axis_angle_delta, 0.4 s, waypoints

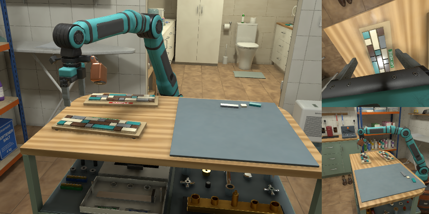R 688 -576 121, 0 0 -100, -90 44 0, 110. Camera 1755 -537 492, -90 25 -37, 26 97 2

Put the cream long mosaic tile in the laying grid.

position: 1.9 2.8 4.0
